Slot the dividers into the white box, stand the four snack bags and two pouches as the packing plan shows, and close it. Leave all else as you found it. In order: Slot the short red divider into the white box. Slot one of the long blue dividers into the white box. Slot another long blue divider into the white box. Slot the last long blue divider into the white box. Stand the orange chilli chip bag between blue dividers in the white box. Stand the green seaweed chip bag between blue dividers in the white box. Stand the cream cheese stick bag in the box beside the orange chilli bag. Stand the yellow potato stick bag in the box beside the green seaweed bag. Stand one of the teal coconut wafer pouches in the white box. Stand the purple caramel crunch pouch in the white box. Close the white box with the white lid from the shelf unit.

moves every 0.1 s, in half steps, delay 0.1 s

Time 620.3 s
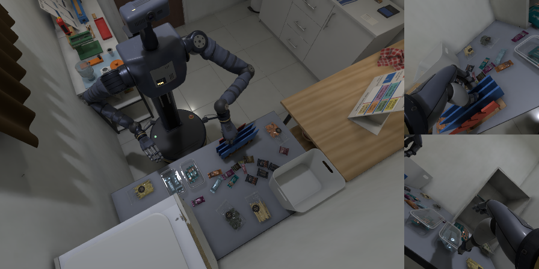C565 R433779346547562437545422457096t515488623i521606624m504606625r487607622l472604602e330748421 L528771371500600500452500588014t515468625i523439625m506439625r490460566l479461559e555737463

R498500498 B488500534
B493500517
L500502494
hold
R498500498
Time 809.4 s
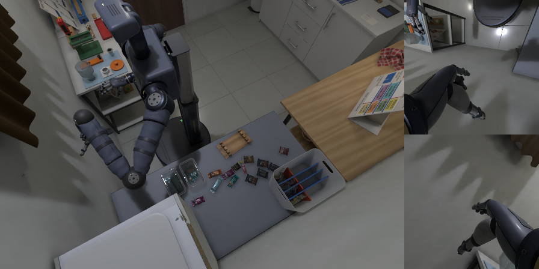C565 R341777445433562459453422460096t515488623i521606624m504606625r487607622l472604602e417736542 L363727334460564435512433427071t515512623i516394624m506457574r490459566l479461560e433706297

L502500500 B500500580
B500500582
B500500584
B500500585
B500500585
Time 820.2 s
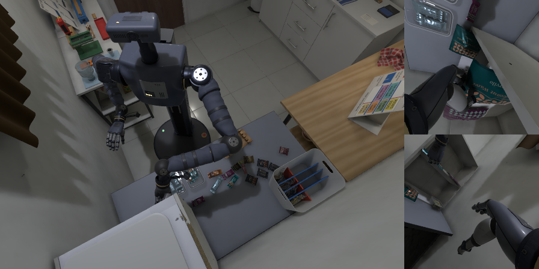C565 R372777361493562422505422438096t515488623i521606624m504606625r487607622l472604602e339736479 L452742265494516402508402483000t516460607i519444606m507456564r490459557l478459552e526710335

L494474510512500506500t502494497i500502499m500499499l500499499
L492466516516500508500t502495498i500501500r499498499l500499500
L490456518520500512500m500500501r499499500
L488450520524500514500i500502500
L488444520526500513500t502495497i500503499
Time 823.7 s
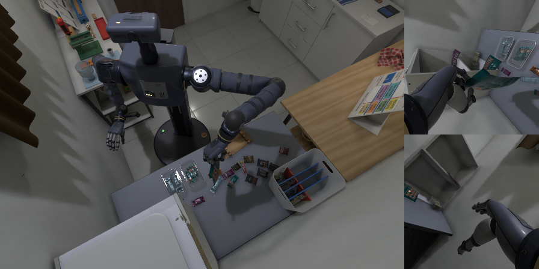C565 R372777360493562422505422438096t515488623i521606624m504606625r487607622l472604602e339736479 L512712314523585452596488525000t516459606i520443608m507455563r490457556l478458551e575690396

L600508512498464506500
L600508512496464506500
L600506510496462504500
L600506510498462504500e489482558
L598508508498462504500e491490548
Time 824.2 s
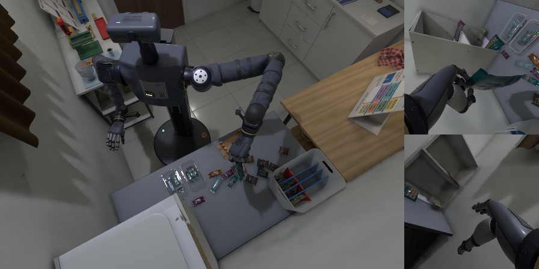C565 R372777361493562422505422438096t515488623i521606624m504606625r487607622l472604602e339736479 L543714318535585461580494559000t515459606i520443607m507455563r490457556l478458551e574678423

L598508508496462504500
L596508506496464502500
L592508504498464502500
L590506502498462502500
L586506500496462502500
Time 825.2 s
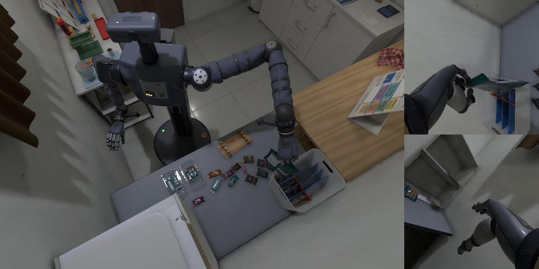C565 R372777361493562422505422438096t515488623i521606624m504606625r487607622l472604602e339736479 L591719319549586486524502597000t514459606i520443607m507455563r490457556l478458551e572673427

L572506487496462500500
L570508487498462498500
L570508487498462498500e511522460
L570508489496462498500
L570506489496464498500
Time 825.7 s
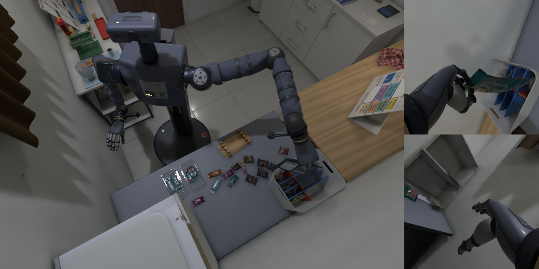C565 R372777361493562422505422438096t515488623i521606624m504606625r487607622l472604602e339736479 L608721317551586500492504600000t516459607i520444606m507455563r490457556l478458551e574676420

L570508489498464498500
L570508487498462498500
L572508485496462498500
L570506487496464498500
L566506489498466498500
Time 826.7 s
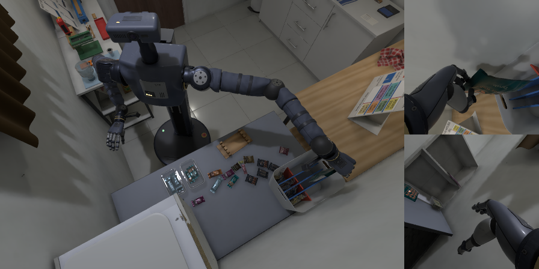C565 R372777360493562422505422438096t515488623i521606624m504606625r487607622l472604602e339736479 L643725312543586526435510576000t516459607i520444606m507455563r490457556l478458551e574693391

L512500500500494498500
hold
L500498498500498500500
hold
hold
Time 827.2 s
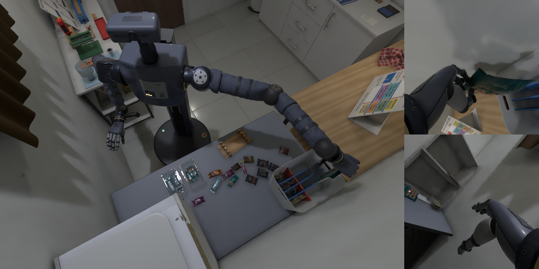C565 R372777361493562422505422438096t515488623i521606624m504606625r487607622l472604602e339736479 L646726312542586528431510572000t516459607i520444606m507455563r490457556l478458551e573695387

hold
hold
L500498502
hold
L498498502
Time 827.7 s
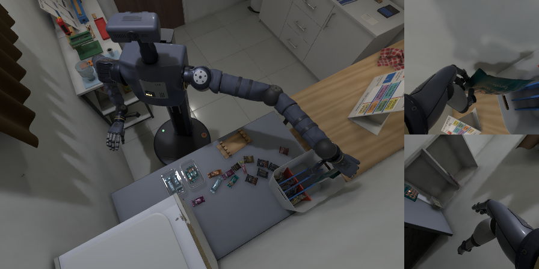C565 R372777361493562422505422438096t515488623i521606624m504606625r487607622l472604602e339736479 L646726311542586528431510572000t516459607i520444606m507455563r490457556l478458551e573695386

hold
hold
hold
L498514502
L498530504500498500500
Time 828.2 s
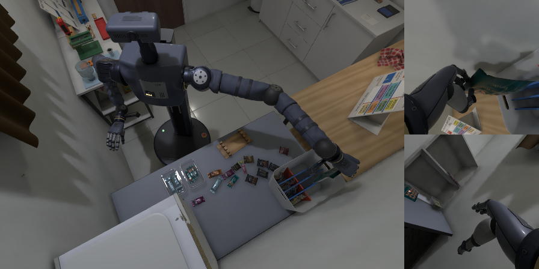C565 R372777361493562422505422438096t515488623i521606624m504606625r487607622l472604602e339736479 L646726312542586528431510572000t516459607i520444606m507455563r490457556l478458551e573695387

L498544506500496498500
L498556508500496498500
L498566508502496500500
L498570508502496500500
L498564504i500506498
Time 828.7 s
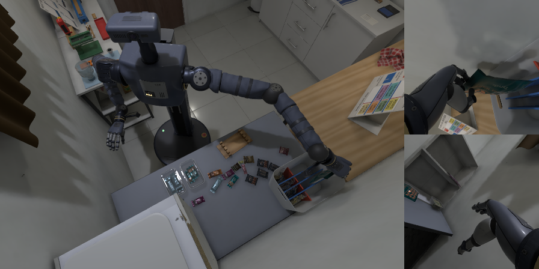C565 R372777361493562422505422438096t515488623i521606624m504606625r487607622l472604602e339736479 L646740314542585531429510570000t517460608i520445605m507455563r490457556l478458551e574696389

L498554504500498500500
L498542502
L498534502
L498530500
L500530500
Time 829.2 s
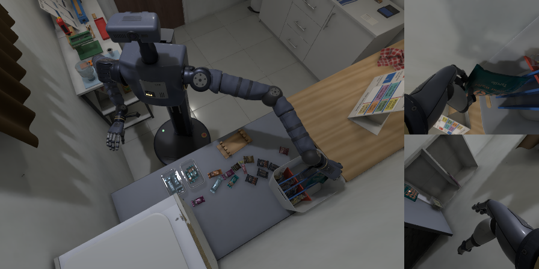C565 R372777361493562422505422438096t515488623i521606624m504606625r487607622l472604602e339736479 L645753314542585531428510569000t517457605i519444608m507455563r490457556l478458551e573699387

L500530498
L500532498
L500536496
L502538496
L502538496
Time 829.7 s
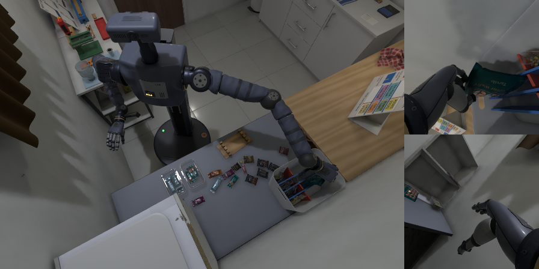C565 R372777361493562422505422438096t515488623i521606624m504606625r487607622l472604602e339736479 L646762314542585531428510569000t517457605i518443608m507455563r490457556l478458551e572703384

L502540496
L502542496500500498500
L502542496i502508495
L500536494
L502528496
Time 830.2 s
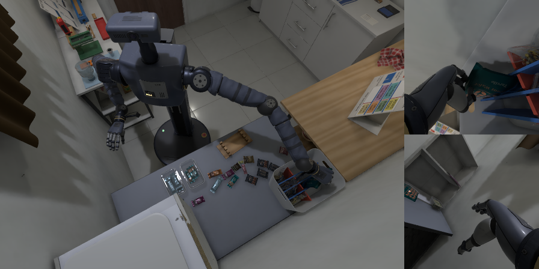C565 R372777361493562422505422438096t515488623i521606624m504606625r487607622l472604602e339736479 L646774313542585531428510569000t517457604i519443608m507455563r490457556l478458551e569710380

L502520498
L500514498t502494498
L500506500t502498499i500505496m500500502r500501502l501501501
Lt501507502i499498498m500501507r501504504l501503503
L498500500t501513503i498494499m500501509r500502508l501502505
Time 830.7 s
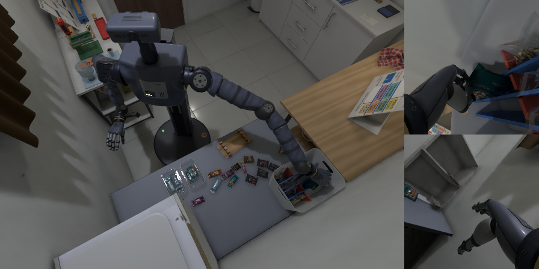C565 R372777361493562422505422438096t515488623i521606624m504606625r487607622l472604602e339736479 L647778312542585531428510569000t516457604i519442609m507455563r490457556l478458551e567712378

Lt501514503i499492500m500500506r500501507
Lt500509502m500500502l500501503
Lt500503500i500498500m499500502r500500502l500500502
Lm499500503r500500502l500500502
Ll500500502
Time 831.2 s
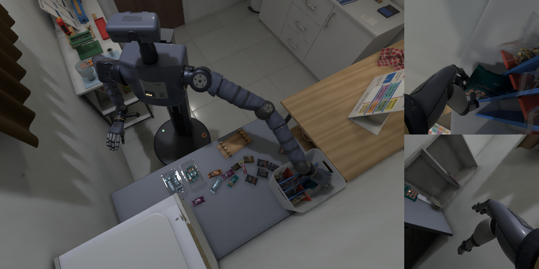C565 R372777361493562422505422438096t515488623i521606624m504606625r487607622l472604602e339736479 L646778312542585531428511569010t518471607i518435607m506456572r490460565l479461557e568712378

Lm500500501
Ll500500501
hold
hold
hold
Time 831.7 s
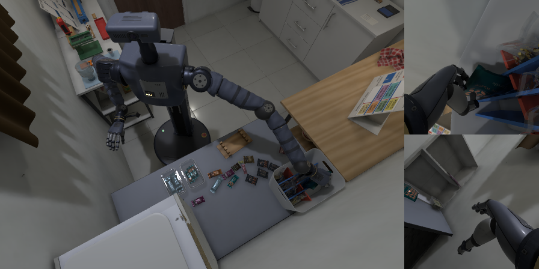C565 R372777361493562422505422438096t515488623i521606624m504606625r487607622l472604602e339736479 L646778312542585531428511569010t518471607i518435608m506457574r490460566l478461559e568712378

hold
L500468500t500501500i500499500
L500434498t499503500i499497500
L498410498
L488408496502504502500t499503500
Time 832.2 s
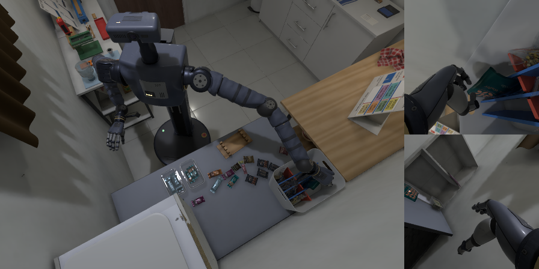C565 R372777361493562422505422438096t515488623i521606624m504606625r487607622l472604602e339736479 L646767311543585531428511569013t517473607i517433608m506457574r490460566l478461559e570707381

L474422487504508504500t500502500i500499500
L457446475506514506500
L437474459508522508500
L421496450510526508500
L409508444510528510500e496500484
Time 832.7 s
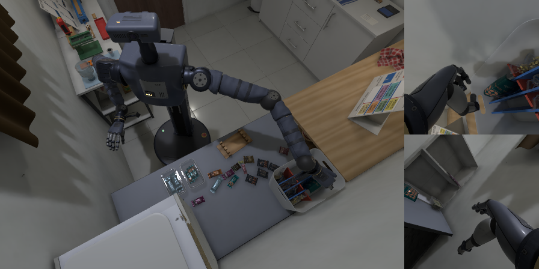C565 R372777361493562422505422438096t515488623i521606624m504606625r487607622l472604602e339736479 L635754305543585530438504578015t517474606i517432608m506457574r490460566l478461559e572701384

L407512444510530512500
L407508448512532510500
L403508452512532508500
L399502456510534508500
L399498460510534508500
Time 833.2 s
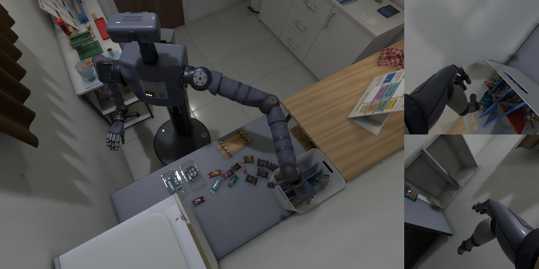C565 R372777361493562422505422438096t515488623i521606624m504606625r487607622l472604602e339736479 L607757290544586526466490593015t517475607i517432608m506457574r490460566l478461559e570703379

L397496464510536506500
L395494466512536506500
L397492470512536506500
L399492472510536504500
L402490480508536502500
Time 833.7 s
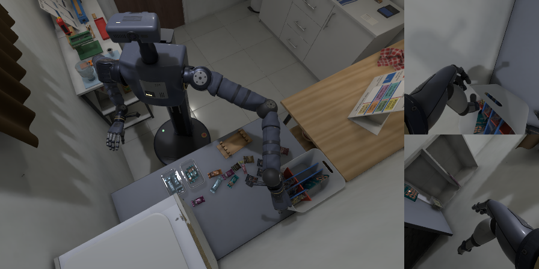C565 R372777361493562422505422438096t515488623i521606624m504606625r487607622l472604602e339736479 L580755280548585519499479598015t517475607i517432608m506457574r490460566l478461559e567706374

L402486486508538502500
L404482492508538502500
L406482494508536500500
L408484496508536500500e490498480
L408484498508538500500
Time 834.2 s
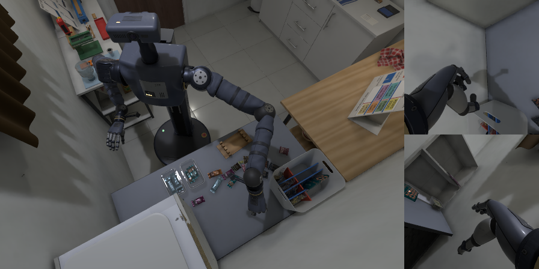C565 R372777361493562422505422438096t515488623i521606624m504606625r487607622l472604602e339736479 L557751278553585508529473592015t517475607i517432608m506457574r490460566l478461559e565707370

L412480502508538498500
L414480508506538496500
L418480512504536496500
L420480516506536496500
L422478518506538496500
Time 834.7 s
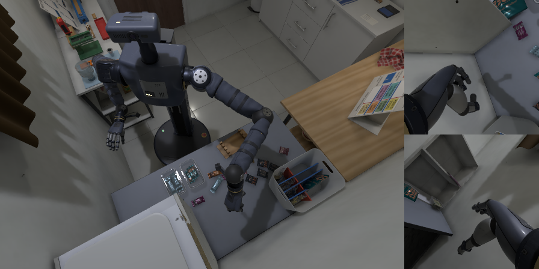C565 R372777361493562422505422438096t515488623i521606624m504606625r487607622l472604602e339736479 L531745279556582493560466572015t517475607i517432608m506457574r490460566l478461559e562707364

L424478520504538494500
L426480522504536494500
L428480523504536494500
L433480525504538494500
L439482529504538492500e490492484
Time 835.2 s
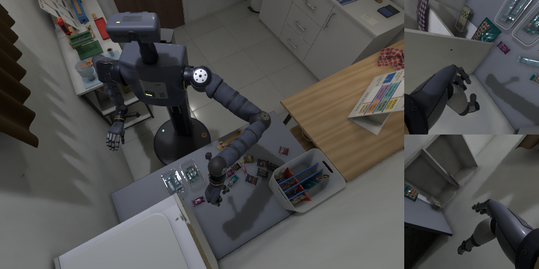C565 R372777361493562422505422438096t515488623i521606624m504606625r487607622l472604602e339736479 L512740284555579475579459546015t517475607i517432608m506457574r490460566l478461559e558707360

L441482533502536490500e492490486
L443480535502536490500
L445480535502536492500
L447482535502536492500i500499500
L447482535500536490500
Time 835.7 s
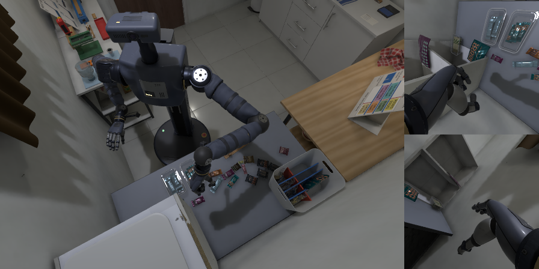C565 R372777361493562422505422438096t515488623i521606624m504606625r487607622l472604602e339736479 L496734293551575458586452517015t517475607i517432608m506457574r490460566l478461559e556706356

L451484537500536488500t500501500i500499500
L457486539500536488500
L461488541500536488500t500502500i500498500
L465488543500536488500t500502500
L465488543500536488500t500502500
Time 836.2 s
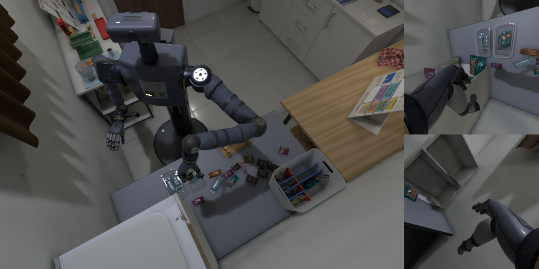C565 R372777361493562422505422438096t515488623i521606624m504606625r487607622l472604602e339736479 L484730303542569441581442489018t517476606i517429608m506457574r490460566l478461559e552705352

L463488537498534488500
L461490531498532486500t500502500i500499500
L452494519498530486500
L442498503496528486500
L432502485494526486500
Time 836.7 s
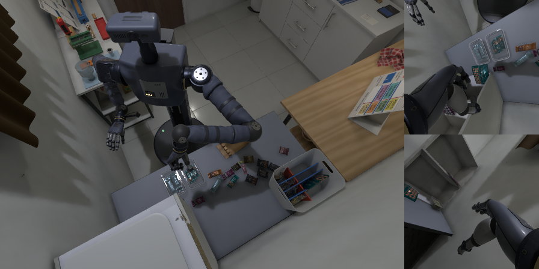C565 R372777361493562422505422438096t515488623i521606624m504606625r487607622l472604602e339736479 L473728309531563429568433470021t517478606i517428608m506457574r490460566l478461559e547704347

L423504472490524486500
L415506460488520486500
L409510452488518486500
L407510446488518486500
L407510444488518488500
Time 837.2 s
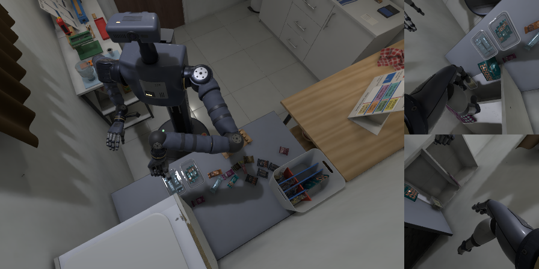C565 R372777361493562422504422438096t515488623i521606624m504606625r487607622l472604602e339736479 L449730297524551418550421465021t517479606i517428608m506457574r490460566l478461559e522703332

L407510446488520488500
L407510446486520486500
L407510446486518486500
L407510444488518488500
L409510444488520488500
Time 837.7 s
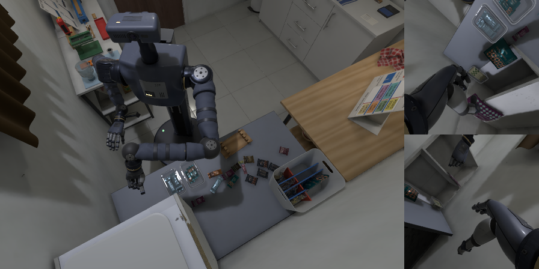C565 R372777361493562422505422438096t515488623i521606624m504606625r487607622l472604602e339736479 L426732284516540410535412467021t517479606i517428608m506457574r490460566l478461559e502702327

L409510444486520488500
L409510444486520488500
L413510448488518488500
L435508461490514490500
L462504477494508494500
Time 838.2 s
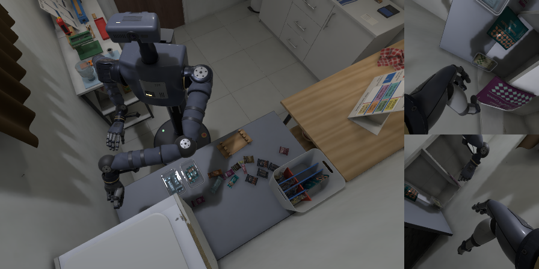C565 R372777361493562422504422438096t515488623i521606624m504606625r487607622l472604602e339736479 L401734269505529404519406473021t517479606i517428608m506457574r490460566l478461559e477699328

L486502488
L498500496
L502500500500502502500
hold
hold
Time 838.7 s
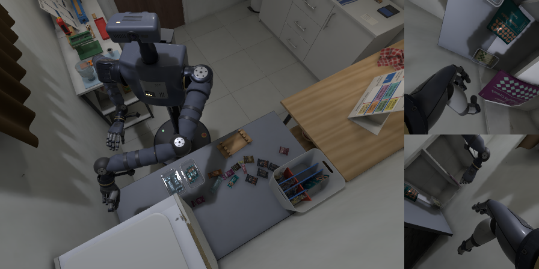C565 R372777361493562422505422438096t515488623i521606624m504606625r487607622l472604602e339736479 L398734267502527404517405474021t517479606i517428608m506457574r490460566l478461559e472699330

hold
hold
L502502498
L502502496
hold
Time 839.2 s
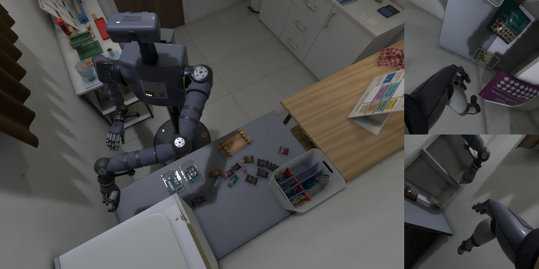C565 R372777361493562422505422438096t515488623i521606624m504606625r487607622l472604602e339736479 L398734267502527404517405474021t517479606i517428608m506457574r490460566l478461559e472699330

hold
hold
hold
hold
L506512484496500496500
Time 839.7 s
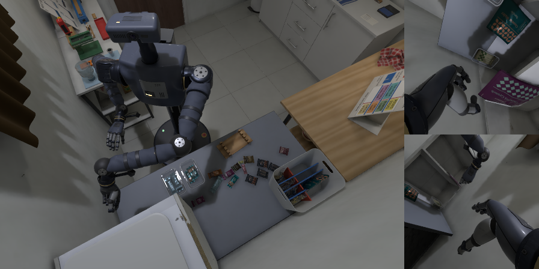C565 R372777361493562422505422438096t515488623i521606624m504606625r487607622l472604602e339736479 L398734266502527404517405474021t517479606i517428608m506457574r490460566l478461559e472699330

L513524466490500494500
L517534454488498492500
L519534450488498492500
L519528454490500492500
L519520458492500494500
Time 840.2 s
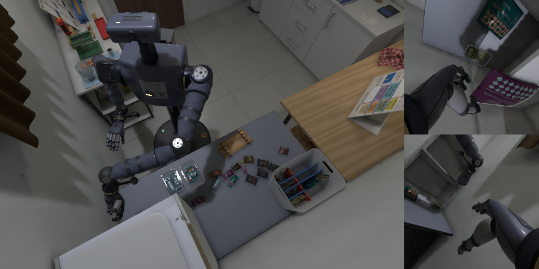C565 R372777361493562422505422438096t515488623i521606624m504606625r487607622l472604602e339736479 L402741256505518402511402483021t517479606i517428608m506457574r490460566l478461559e470702330

L519510466
L519504472e504496498
L519500472e504496498
L517500474e506494500
L512500482e502498500
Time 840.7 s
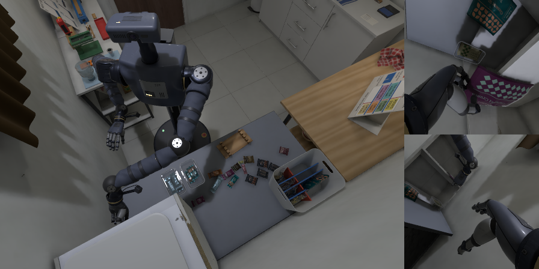C565 R372777361493562422504422438096t515488623i521606624m504606625r487607622l472604602e339736479 L407743247505516401509402485021t517479606i517428608m506457574r490460566l478461559e470703331

L508498490
L504500496
hold
hold
Lt500496500i500504500
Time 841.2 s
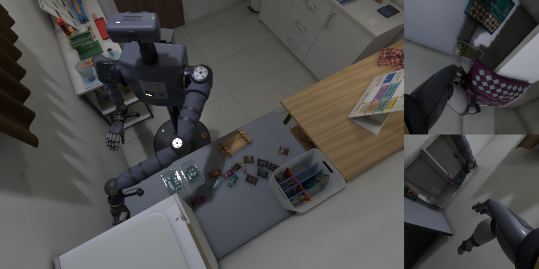C565 R372777361493562422504422438096t515488623i521606624m504606625r487607622l472604602e339736479 L409743245505516401510402485021t517479606i517428608m506457574r490460566l478461559e470703330

Lt500495500i500505500
Li500505500
Lt500497500i500505500
Li500505500
Lt501498500i501505500
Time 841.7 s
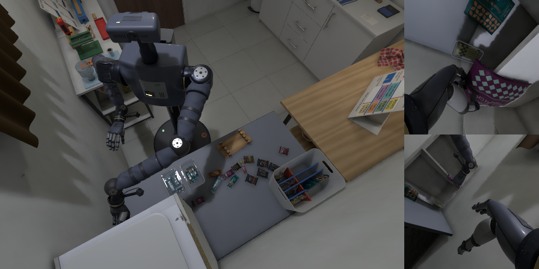C565 R372777361493562422505422438096t515488623i521606624m504606625r487607622l472604602e339736479 L408743245505516401509402485012t517473607i517435608m506457574r490460566l478461559e470703330

Lt501498500i501505500
Lt500497500i500505500
Lt500496500i501505500
Lt500496500i501505500
Lt500496500i501506500
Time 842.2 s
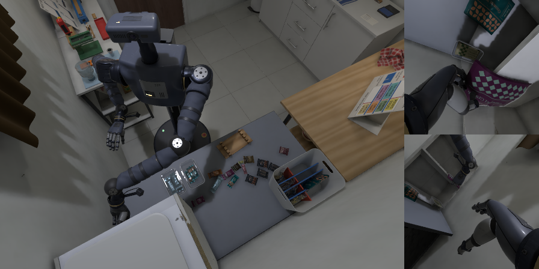C565 R372777361493562422505422438096t515488623i521606624m504606625r487607622l472604602e339736479 L408743245505516401509402485004t518468607i519442608m506457574r490460566l478461559e470703330

Lt500496500i500505500
Li500505499
Lt500497500i501505499
Lt500497499i501505498
Lt500496500i501505499
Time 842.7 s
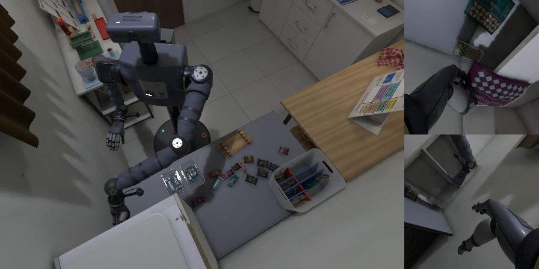C565 R372777361493562422505422438096t515488623i521606624m504606625r487607622l472604602e339736479 L408743245505516401509402485000t518464607i520449608m506457574r490460566l478461559e470703330

Lt500495499
Lt500498498i500501499
Lt500493496i500505497m500500499r500500499
Lt501490494i501508495m500500497r500500497l501500497
Lt501488494i502509494m500500497
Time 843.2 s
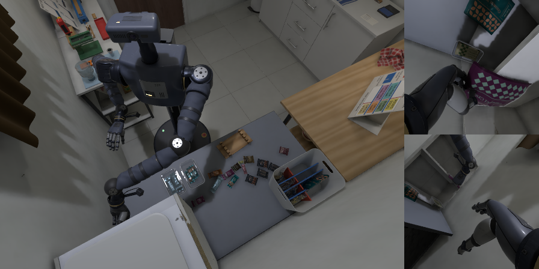C565 R372777361493562422505422438096t515488623i521606624m504606625r487607622l472604602e339736479 L408743245505516401509402485000t517464608i519450608m506457573r490460566l478461559e470703330

Lm500500497r500500497
Li502509494m500500497r500500497l501500498
Lm500500497r500500497l501500498
Lm500500497r500500497l500500498
Lm500500497r500500497l500500498
Lm500500497l500500498
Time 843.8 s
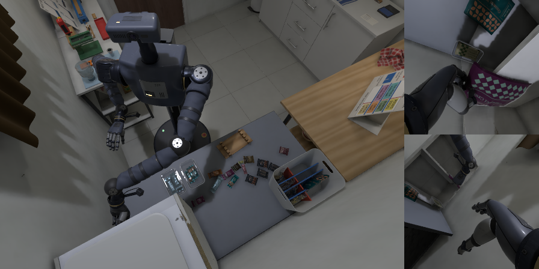C565 R372777361493562422505422438096t515488623i521606624m504606625r487607622l472604602e339736479 L408743245505516401509402485000t517463607i519450608m506456567r490460560l479461554e470703330

L500498500m500500497r500499497l500499498
L500494502502500502500
L498486504504502504500m500499498l500499499
L498480504508502506500r500499499l500499499
L496470508514500510500m500499499
